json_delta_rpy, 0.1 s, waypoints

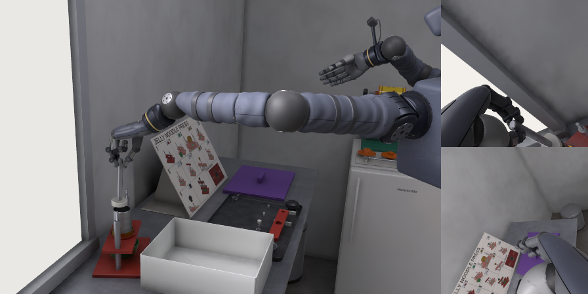R 458 110 503, 38 84 -38, 81 -50 -30, 96, tips 15 -12 123, 21 106 124, 4 106 125, -13 107 122, -28 104 102. L 424 817 292, 9 22 -97, -56 -80 -23, 5, tips 16 -37 125, 23 -58 125, 6 -56 126, -10 -43 55, -22 -42 51. Base. Camera -732 1150 711, 84 -46 -30, -47 -88 4

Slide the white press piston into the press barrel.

{"right": {"position": {"x": -0.3, "y": -1.5, "z": 0.9}, "thumb": {"thumb_x": 0.0, "thumb_y": 0.1, "thumb_z": 0.0}}, "left": {"position": {"x": 0.2, "y": -0.3, "z": -0.4}, "rotation": {"roll": -0.6, "pitch": 0.9, "yaw": 0.0}, "grip": 0.00, "thumb": {"thumb_x": 0.0, "thumb_y": -17.1, "thumb_z": -6.1}, "index": {"index_x": -1.5, "index_y": 7.6, "index_z": -2.8}, "middle": {"middle_x": -0.3, "middle_y": 8.6, "middle_z": -4.0}, "ring": {"ring_x": -0.1, "ring_y": 0.6, "ring_z": 0.2}, "little": {"little_x": 0.6, "little_y": 0.8, "little_z": 0.7}}, "base": {"forward": 0.0, "left": 0.0, "turn_left": -0.1}}
